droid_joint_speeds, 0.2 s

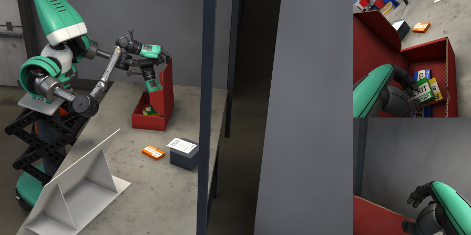R joints 87 24 -35 99 42 -84 49, 634 -50 1127, 33 40 -86, 93 3 37, 34, tips 15 22 124, 24 71 126, 6 71 125, -10 40 66, -21 39 59. L joints 69 29 -51 98 61 -73 0, 566 10 843, 2 -3 -100, -60 80 -3, 13, tips 14 -32 124, 24 -61 124, 6 -58 123, -10 -43 56, -22 -42 51. Torso joints 155. Base. Camera 1125 -2053 2071, -17 84 -52, 98 21 0

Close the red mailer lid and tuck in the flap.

[-0.05, 0.00, -0.01, -0.03, -0.01, 0.05, -0.01, 0.67, 0.000, 0.013, 0.000, 0.000, -0.008, 0.000, 0.000, -0.008, 0.000, 0.000, 0.000, 0.000, 0.000, 0.000, 0.000, 0.00, 0.00, 0.00, 0.00, 0.00, 0.00, 0.00, 1.00, 0.000, 0.000, 0.000, 0.000, 0.000, 0.000, 0.000, 0.000, 0.000, 0.000, 0.000, 0.000, 0.000, 0.000, 0.000, 0.000, 0.000, 0.000, 0.00]
